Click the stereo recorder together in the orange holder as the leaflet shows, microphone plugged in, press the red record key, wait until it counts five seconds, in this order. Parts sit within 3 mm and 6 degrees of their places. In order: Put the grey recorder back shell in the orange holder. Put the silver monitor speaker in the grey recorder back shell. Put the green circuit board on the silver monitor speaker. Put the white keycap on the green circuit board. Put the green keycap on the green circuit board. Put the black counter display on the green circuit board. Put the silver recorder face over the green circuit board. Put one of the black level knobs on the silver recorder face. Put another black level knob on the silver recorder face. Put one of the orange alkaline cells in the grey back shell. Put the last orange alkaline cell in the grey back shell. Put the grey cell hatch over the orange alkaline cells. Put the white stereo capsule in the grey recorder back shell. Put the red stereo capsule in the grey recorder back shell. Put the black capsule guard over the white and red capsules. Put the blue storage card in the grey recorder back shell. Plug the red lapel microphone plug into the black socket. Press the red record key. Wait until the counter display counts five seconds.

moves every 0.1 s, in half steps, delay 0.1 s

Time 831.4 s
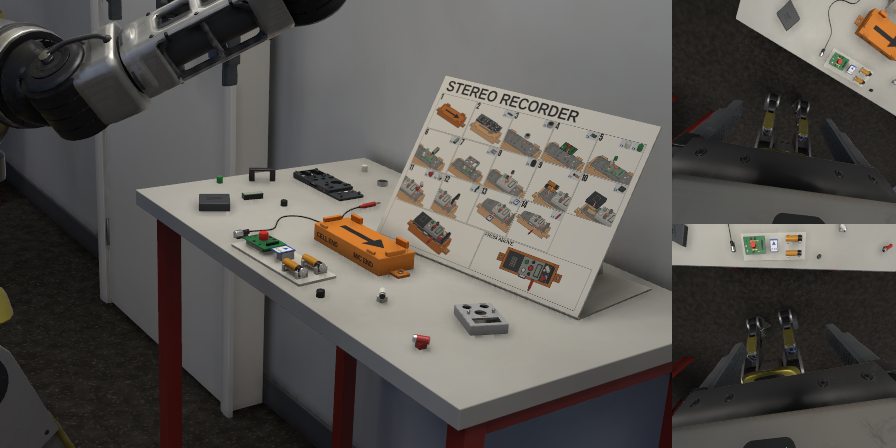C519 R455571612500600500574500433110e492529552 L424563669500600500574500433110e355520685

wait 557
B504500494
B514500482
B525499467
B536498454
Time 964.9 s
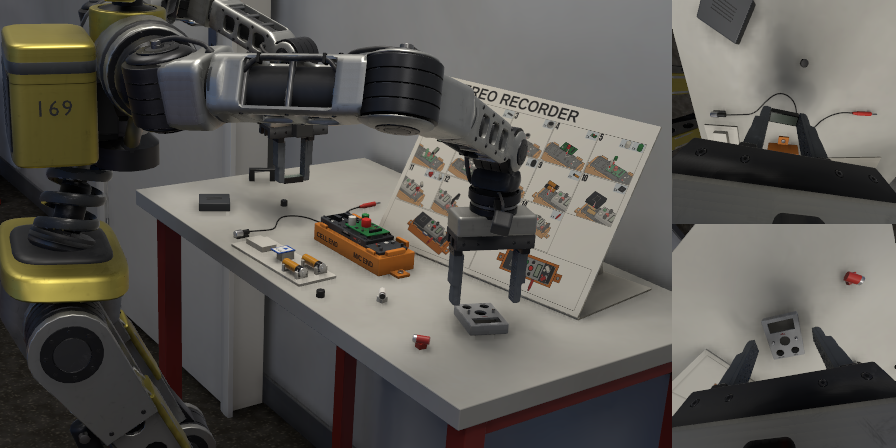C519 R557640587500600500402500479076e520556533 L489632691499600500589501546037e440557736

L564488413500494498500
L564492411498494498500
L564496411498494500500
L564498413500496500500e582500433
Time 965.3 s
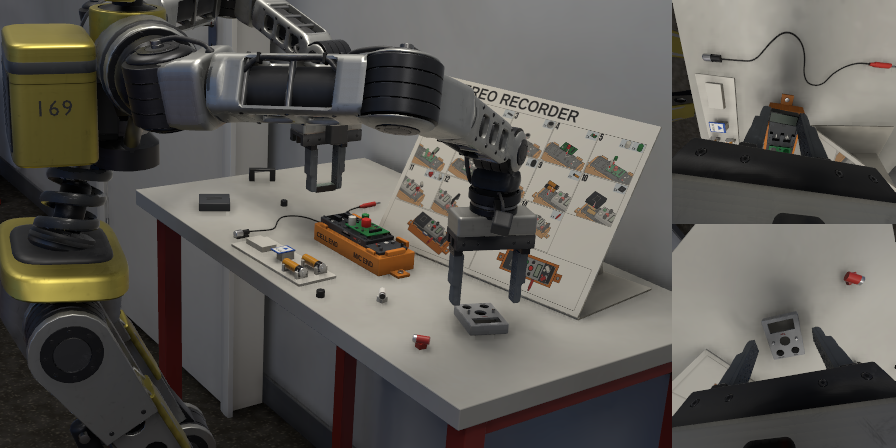C519 R557640587500600500402500479076e520556533 L501630674500600500586500550037e456556727

L563500417500496498500e573498429
L558500422498494498500e563502429
L548504434
L539508448500498500500
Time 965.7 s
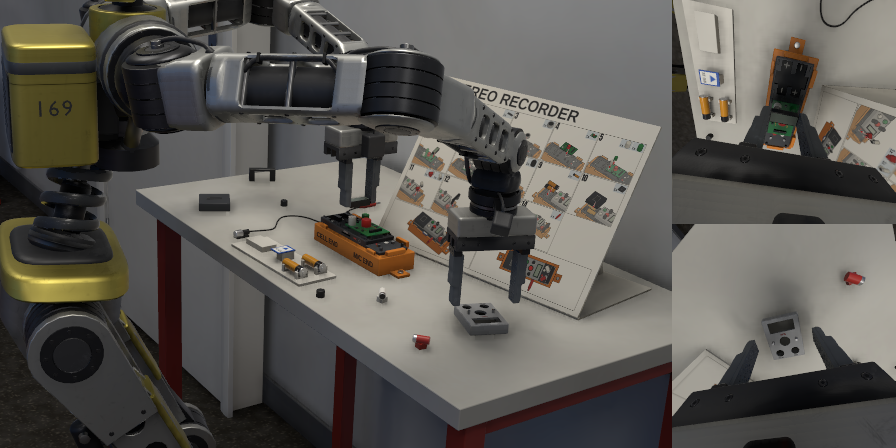C519 R557640587500600500402500479076e520556533 L515630655500600500584500554037e473556711

L522516470500498500500
L511518488
L502512498
L500504500
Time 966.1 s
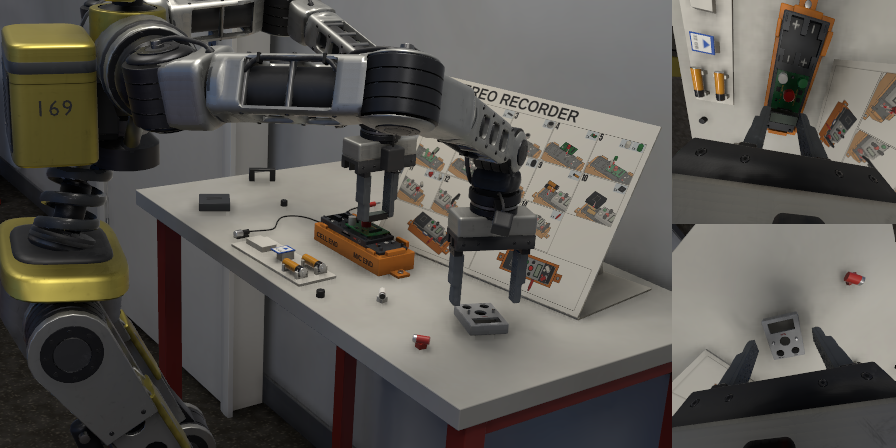C519 R557640587500600500402500479076e520556533 L520633648499600500583501555037e479559704

hold
L500500500
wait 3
L502502500502500500500
L502506500504500501500
L502510500
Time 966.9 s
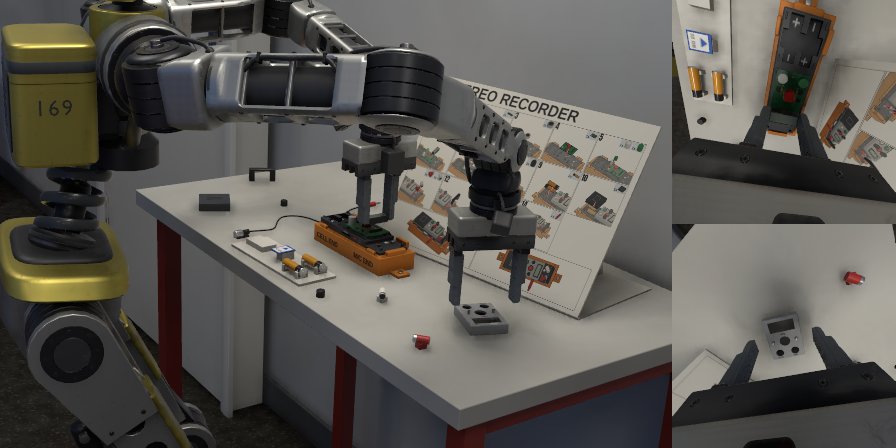C519 R557640587500600500402500479076e520556533 L521633648499600501584500555037e479559703

L502512500
L500510500
L500508500
L500508500
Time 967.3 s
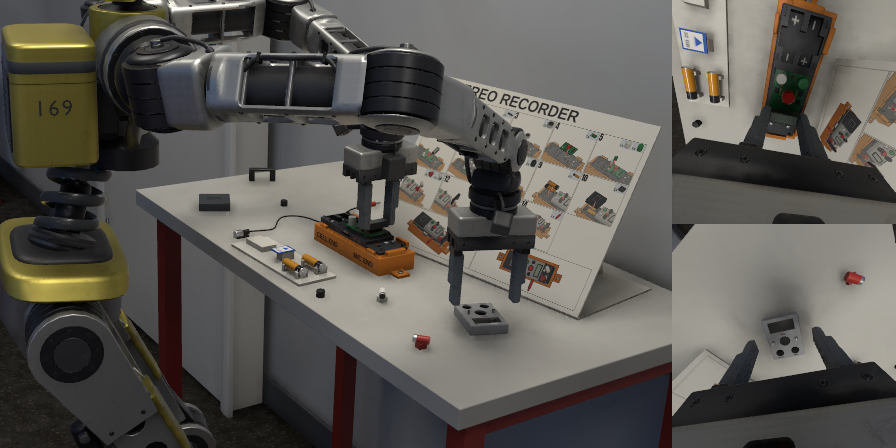C519 R557640587500600500402500479076e520556533 L521636648499600501584500555037e480560702

L500510500
L498510500
L498514500
L498518500
R502504502 L498522500
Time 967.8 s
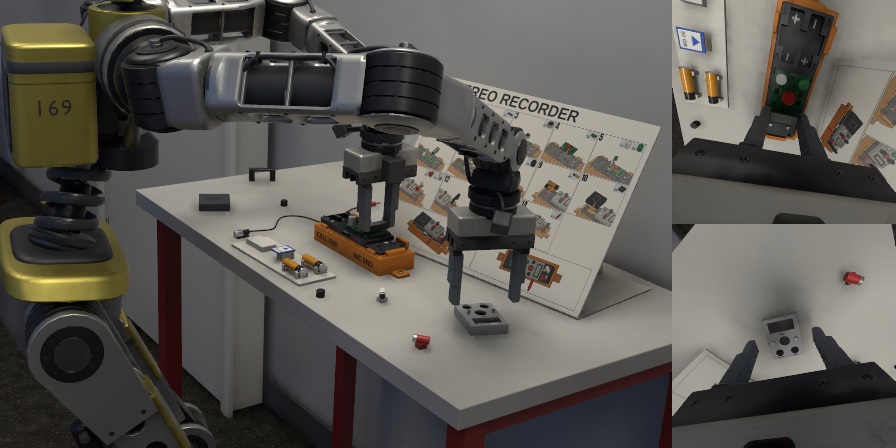C519 R556640587500600500402500479076e520556533 L521636648499600501584500555037e480561702

R502512509 L498524500
R501522515 L498528500
R501532515500502500500
R502536509
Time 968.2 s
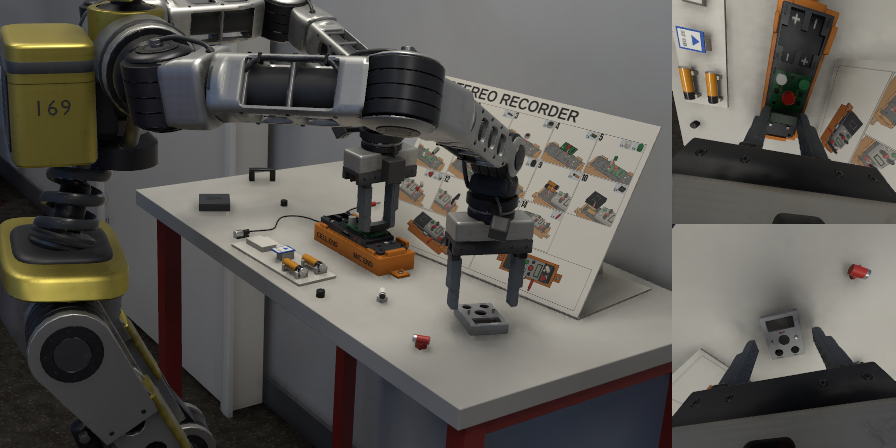C519 R556643589500600500402500479076e521558534 L521636648500600501583499555037e480561702

R503528505 L498518500
R502518500 L498510500
hold
hold
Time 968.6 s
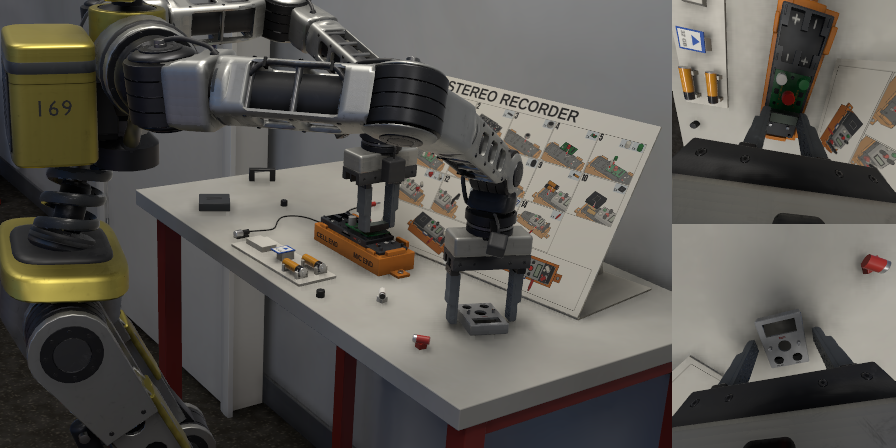C519 R557649590500600500402500480076e522561537 L521636648500600502583499555037e480561702

R500500500500500500470
hold
hold
hold
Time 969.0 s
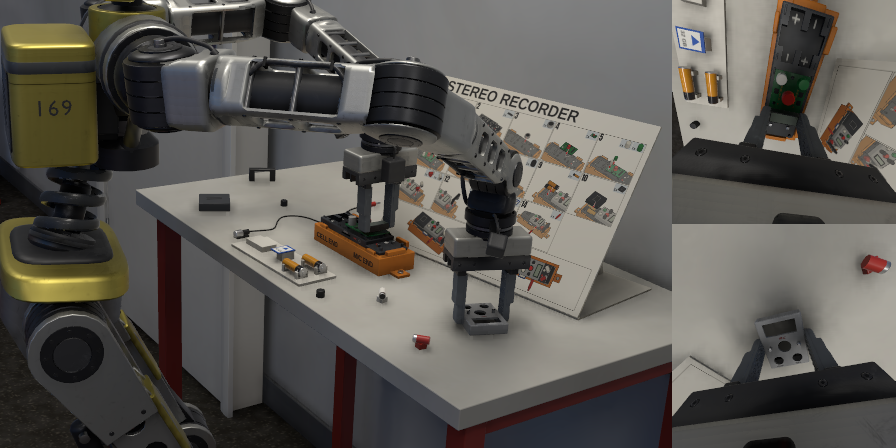C519 R556649590500600500402500480055e522561536 L521636648500600502583500555037e480561702

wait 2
L498504500
L498500500
hold
L500502500
hold
L498502502
L500502500
L502502498
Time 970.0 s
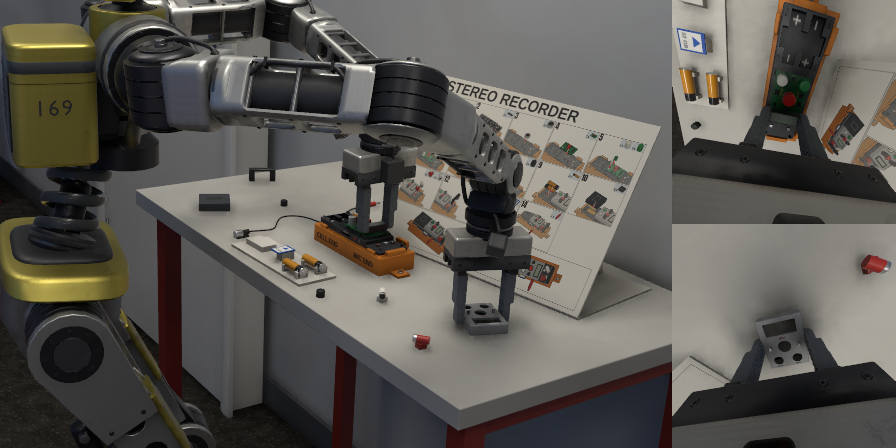C519 R557649590500600500402500480055e522561536 L521637648499600501584500555037e480561702

hold
L500502500
L500504502
L500508502
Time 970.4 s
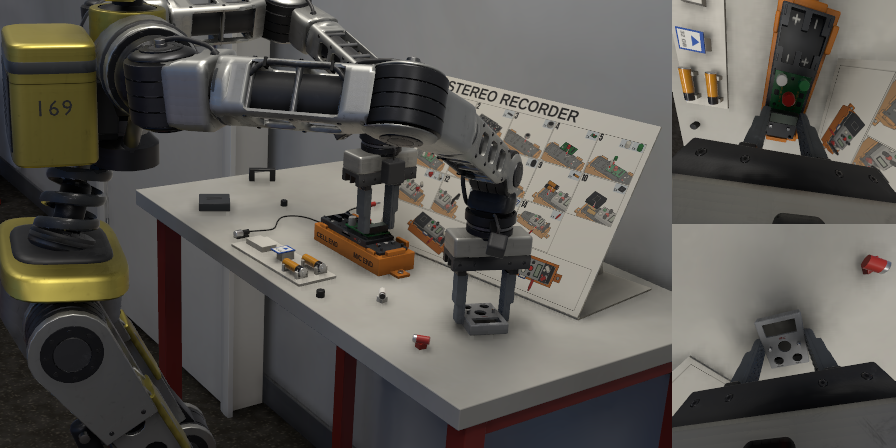C519 R557649590500600500402500480055e522561536 L521637648499600501584500555037e480561702

L500510500
L500512500
L500516500
L500520500
hold
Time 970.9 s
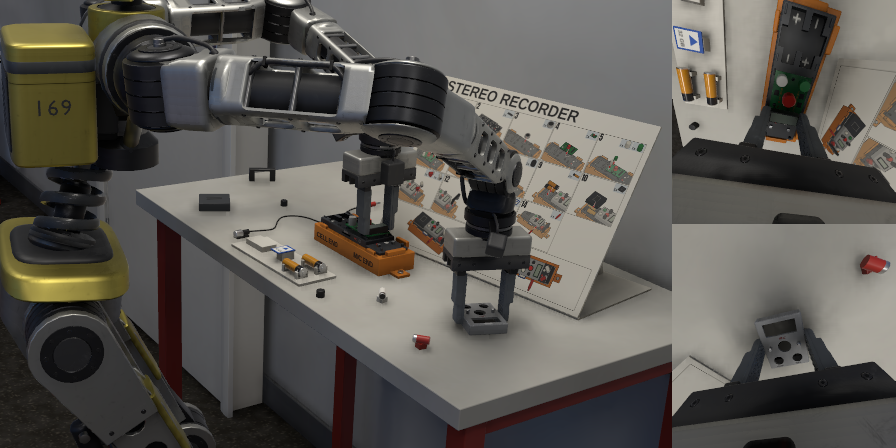C519 R556649590500600500402500480055e522561537 L521637648500600501584499555037e480561702

hold
L500510500
L500502500
R502500500 L500500500
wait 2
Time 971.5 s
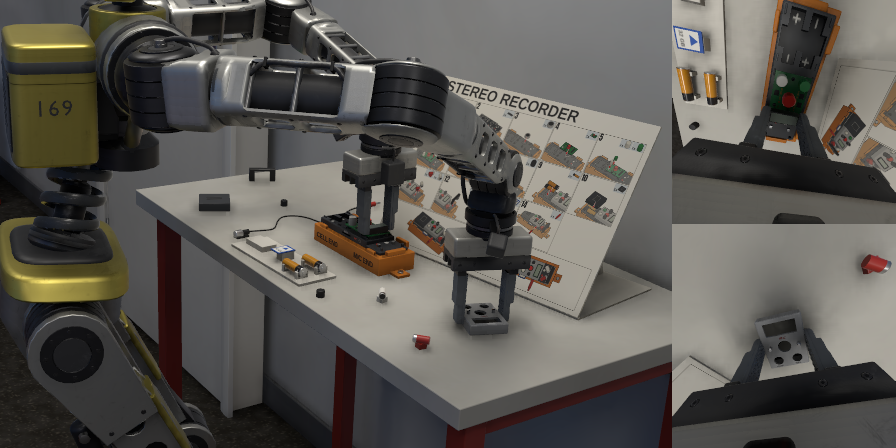C519 R557649590500600500402500480055e522561536 L521637648500600501584500555037e480561702

hold
L500500500502500500510
L500500500502500500508
hold
hold
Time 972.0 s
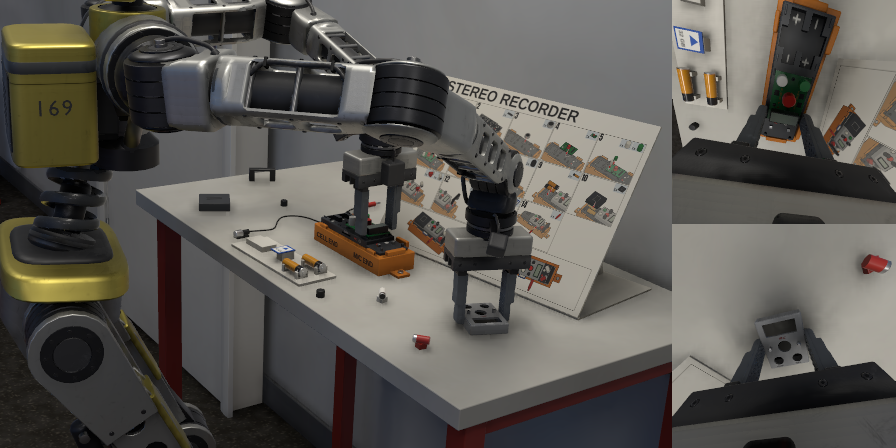C519 R557649590500600500402500480055e522561537 L521637648499600502584499555047e480561702

L500492500
L500480500
R500494500 L494472509500496500500
R500484500 L485470524498490500500
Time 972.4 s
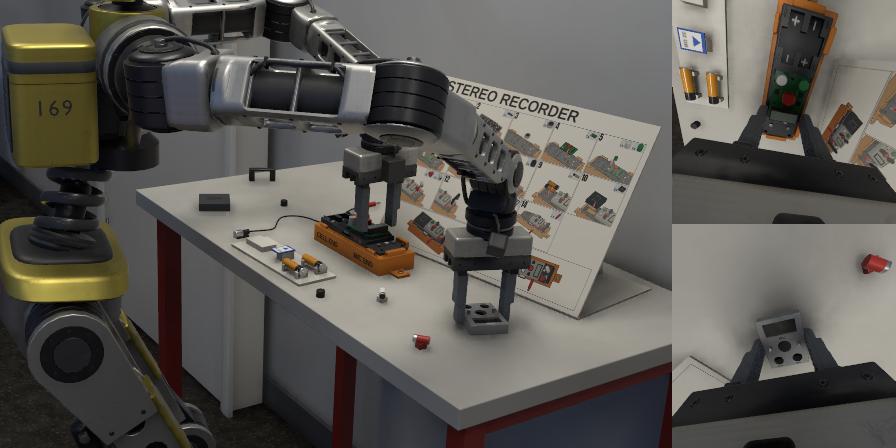C519 R557649590500600500402500480055e522561537 L521635648499600502584499555045e480560702

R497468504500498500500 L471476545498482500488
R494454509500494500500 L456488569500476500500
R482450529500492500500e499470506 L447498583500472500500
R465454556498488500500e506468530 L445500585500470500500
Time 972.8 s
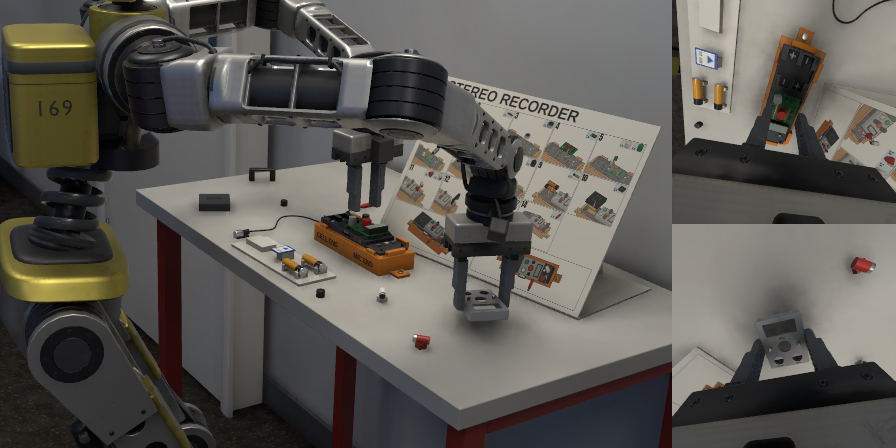C519 R556641592500600500403500477055e521556536 L513630660500600501574499567033e469556716

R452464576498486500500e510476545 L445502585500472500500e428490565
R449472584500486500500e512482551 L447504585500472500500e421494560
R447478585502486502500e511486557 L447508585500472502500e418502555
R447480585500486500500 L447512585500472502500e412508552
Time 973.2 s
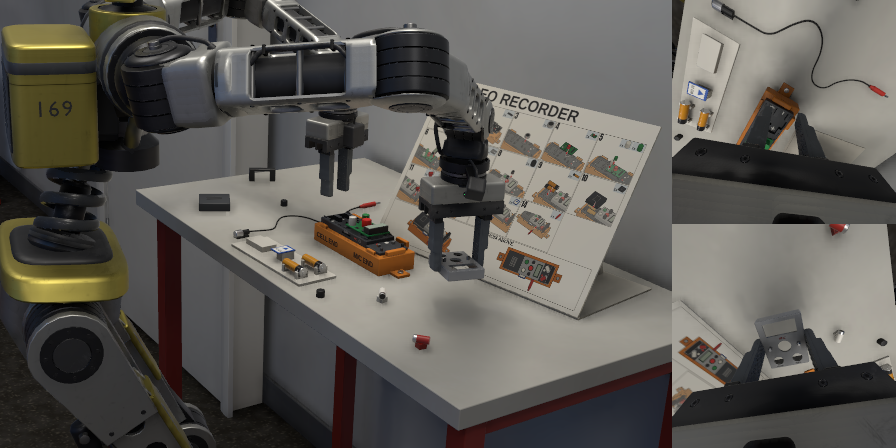C519 R545633608500600500405500467055e523551547 L501631679500600501558500582033e452555730

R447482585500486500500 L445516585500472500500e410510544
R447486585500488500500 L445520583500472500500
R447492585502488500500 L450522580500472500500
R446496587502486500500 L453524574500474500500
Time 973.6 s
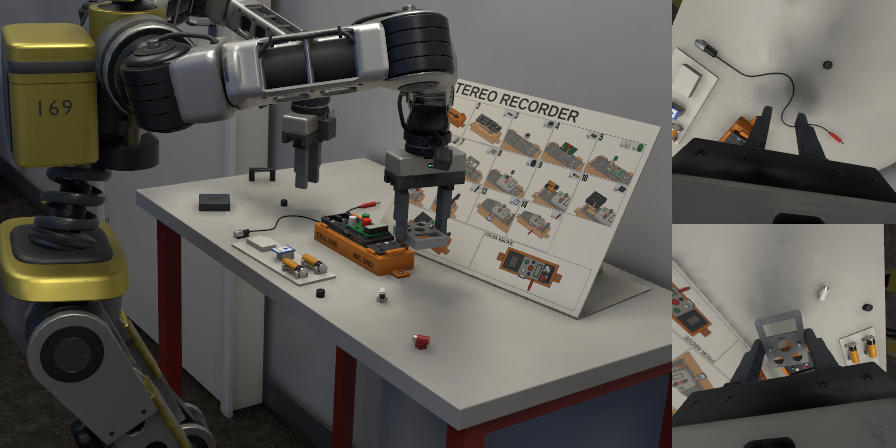C519 R535630625500600499409500459056e524549559 L491634695500600500541500591033e436557737

R447498585500486500500 L457522563500478500500
R450498578500488500500 L465518552502482500500
R458502567500490500500 L476514540502486500500
R467506555502492500500 L484510528500490500500
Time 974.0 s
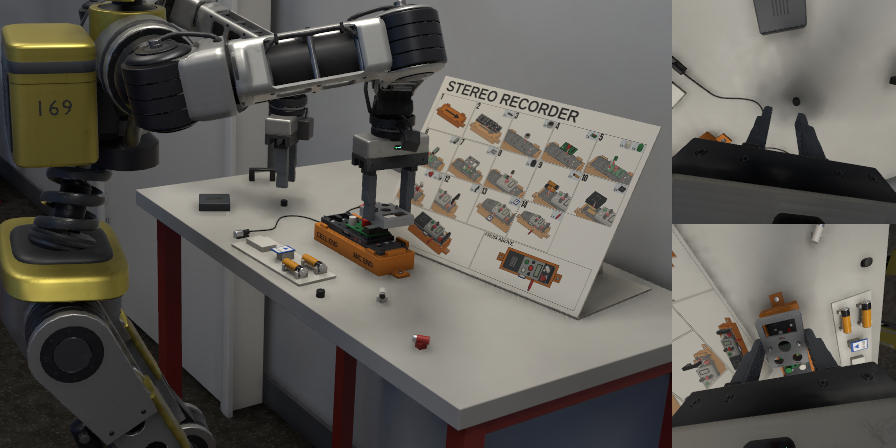C519 R523629644500600499413500450055e523550576 L481639709500600500525500597033e420561741

R476510538502492500500 L491506515
R486516520 L497502506
R496514507500498500500
R500508502 L500500500
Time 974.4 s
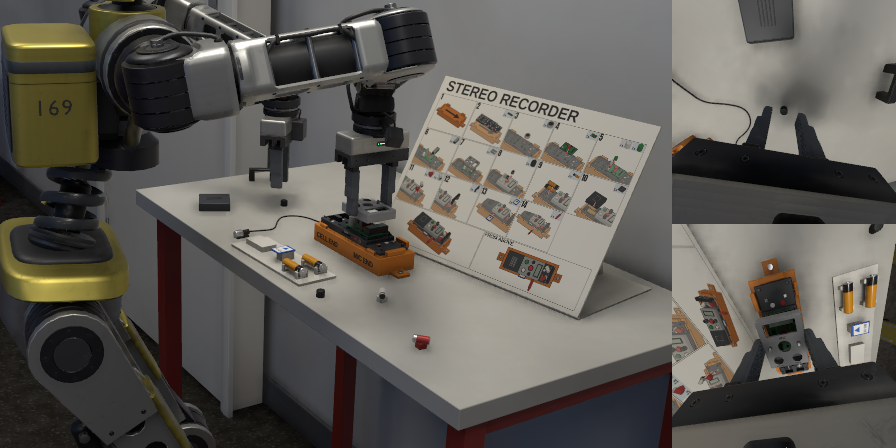C519 R518631652500600500416500445055e521553584 L479640713501600500520500598033e416562741

hold
hold
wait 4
R502502498
R503504496502500500500
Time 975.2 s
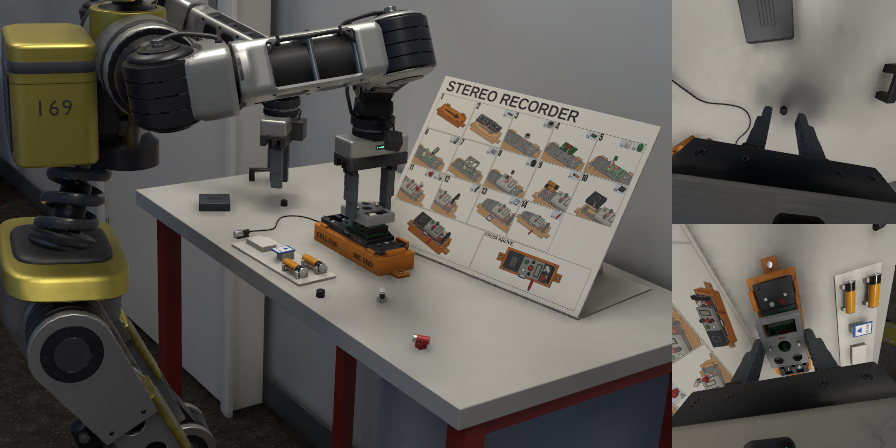C519 R518633653500600500416500445055e521553585 L479640713500600500520500598033e416562741

R503510496
R500512498
R498514500
R498514502
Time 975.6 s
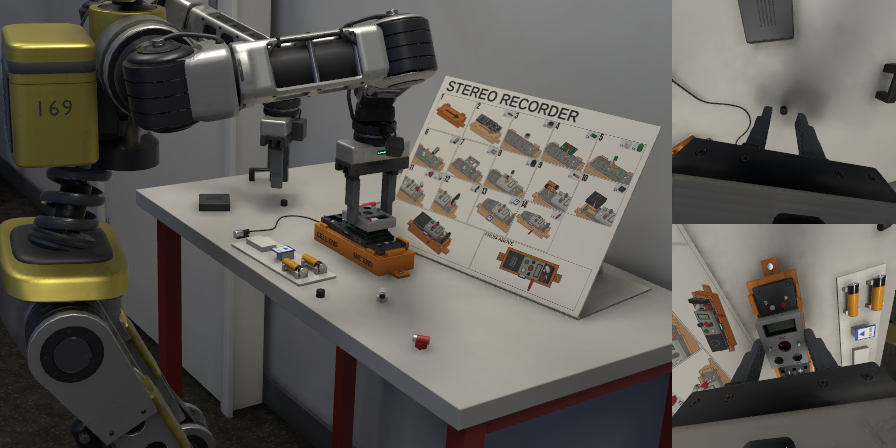C519 R518635652500600501416500445055e522554584 L479640713500600500520500598033e416562741

R500512500
R500510500
R500510500
R500510500
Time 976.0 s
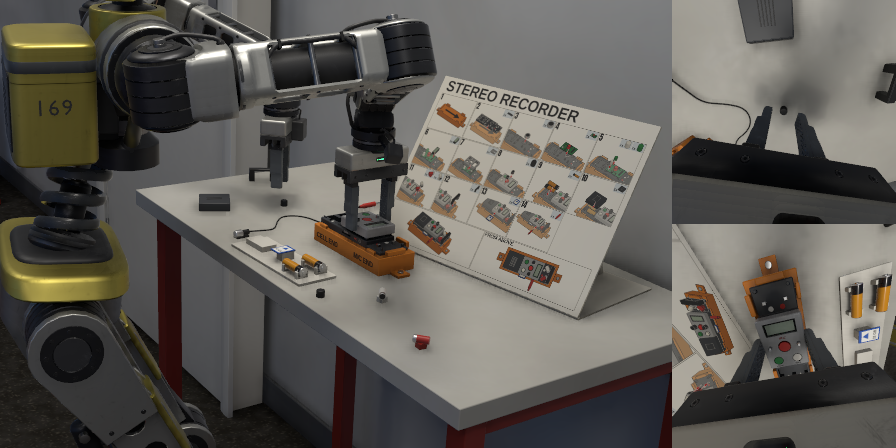C519 R518638652500600501416500445055e522556585 L479640713500600500520500598033e416562741

R500510500
R500514500 L500500500
R500518500
R500522500
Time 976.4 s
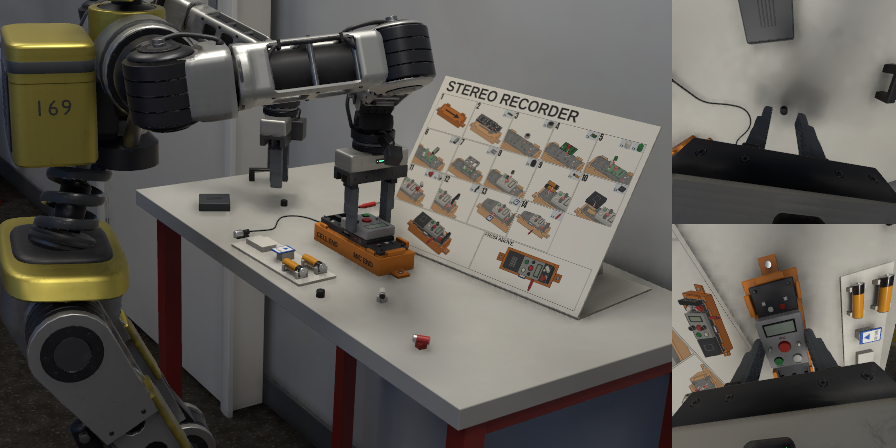C519 R518638652500600501416500445055e522557585 L479640713501600500520500598033e416562741

R500526498
R500528498
R500530498
R500528498
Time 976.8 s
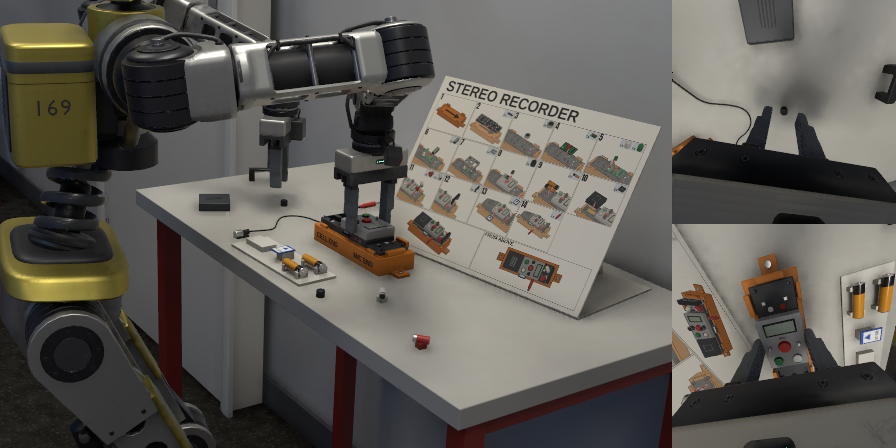C519 R518638652500600501416500445055e522557585 L479640713501600500520500598033e416562741

R500516498e499502504
R500506498e500496502
R500502498e500498500
hold
hold
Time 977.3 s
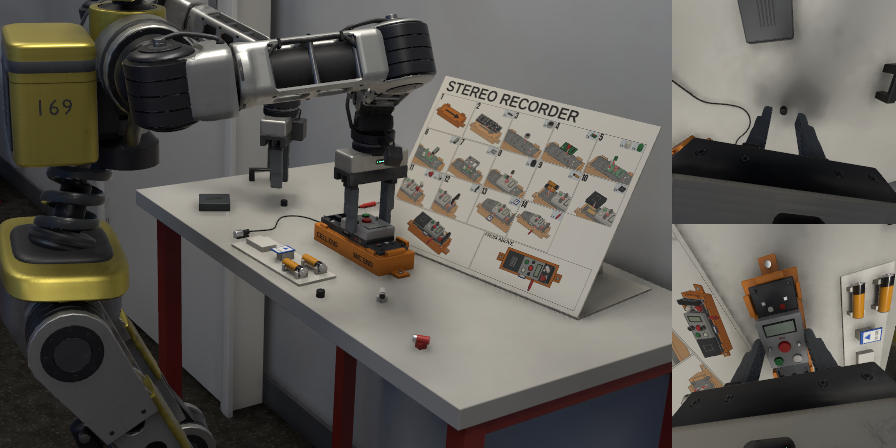C519 R518638652500600500416500445055e522556585 L479640713500600500520500598033e416562741

hold
R500502498500500500511
hold
hold
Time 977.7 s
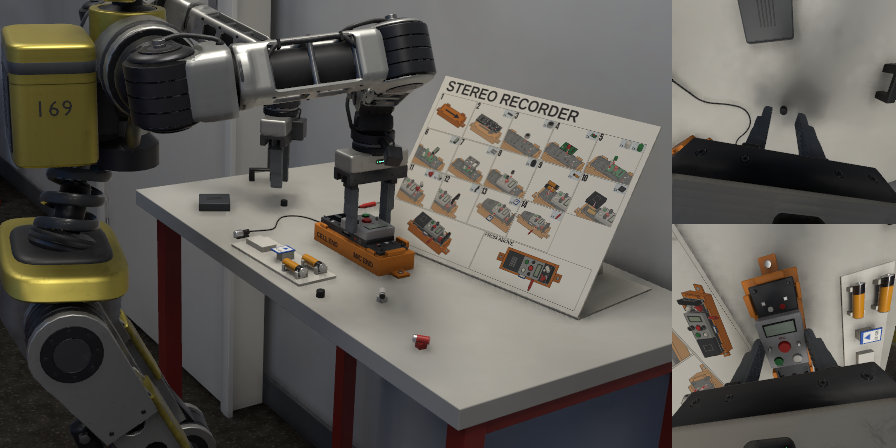C519 R518638652500600500416500445064e522556585 L479640713500600500520500598033e416562741

hold
R500498502
R502490502
R502482500
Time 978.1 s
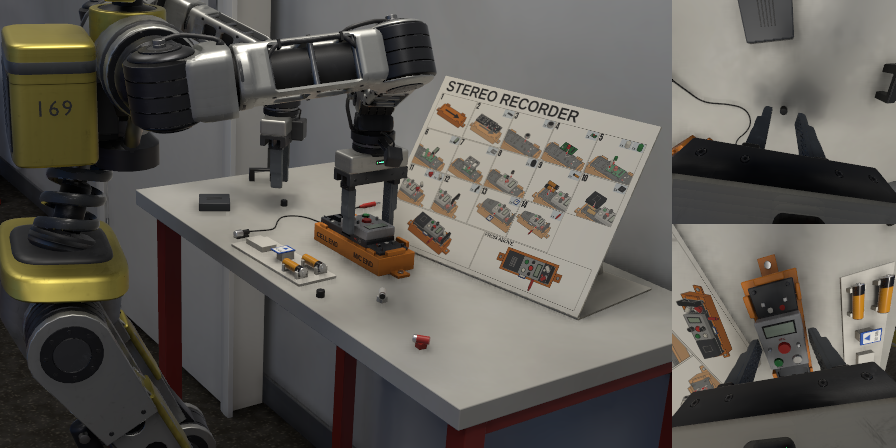C519 R518638652500600500416500445066e522556585 L479640713500600500520500598033e416562741

R500478500
R498476498500498500500
R492474480500492500500
R486474458500484500467
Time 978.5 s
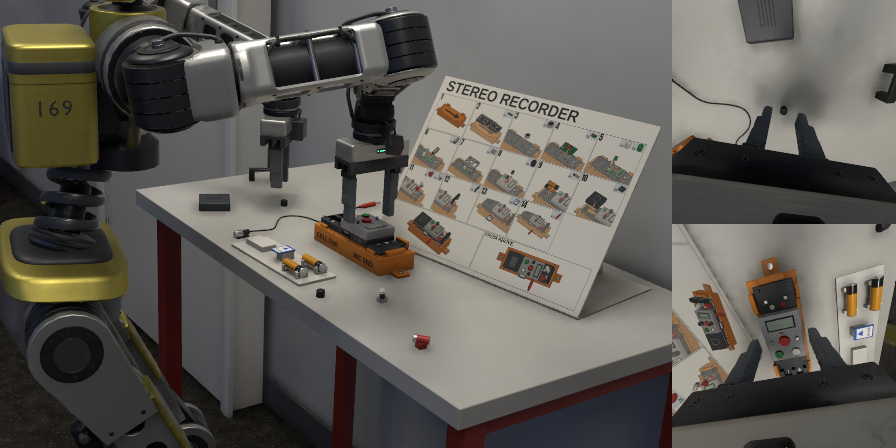C519 R517632650500600501418500443066e522552582 L479640713500600500520500598033e416562741

R477482430500476500500
R469496408498470502500
R465508397498468502500
R465516399500468500500e504492417
